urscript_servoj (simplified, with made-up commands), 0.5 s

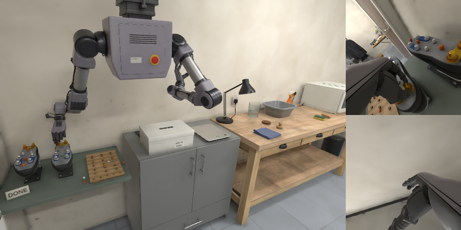R joints -47 18 139 42 64 -153, 237 -423 664, 2 -73 68, 82 40 41, 96, tips 15 -12 123, 26 105 124, 5 106 125, -16 106 122, -40 102 103. L joints 21 11 50 -1 -107 161, 372 430 190, 0 0 -100, 98 -21 0, 5, tips 15 -32 124, 22 -61 126, 5 -44 74, -11 -40 66, -27 -38 59. Torso joints 755. Base. Camera -971 302 813, 83 -43 -34, -45 -89 3
right: servoj([-0.8117, 0.3082, 2.4347, 0.7313, 1.1188, -2.6621])
right: rq_move(0)
right: set_thumb([0.015, -0.012, 0.123])
right: set_index([0.026, 0.105, 0.124])
right: set_middle([0.005, 0.106, 0.125])
right: set_ring([-0.016, 0.106, 0.122])
right: set_little([-0.040, 0.102, 0.103])
left: servoj([0.3745, 0.1956, 0.8774, -0.0193, -1.8712, 2.8032])
left: rq_move(241)
left: set_thumb([0.015, -0.032, 0.124])
left: set_index([0.022, -0.061, 0.126])
left: set_middle([0.005, -0.044, 0.074])
left: set_ring([-0.011, -0.040, 0.066])
left: set_little([-0.027, -0.038, 0.059])
set_torso([0.755])
set_base([0.000, 0.000, 0.0000])

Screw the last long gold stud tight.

left: servoj([0.2743, 0.1524, 1.0022, -0.2311, -1.8010, 2.4972])
left: rq_move(255)
left: set_thumb([0.016, -0.046, 0.120])
left: set_index([0.021, -0.046, 0.120])
left: set_middle([0.005, -0.044, 0.071])
left: set_ring([-0.011, -0.040, 0.063])
left: set_little([-0.027, -0.038, 0.057])
set_base([0.000, 0.000, 0.0001])
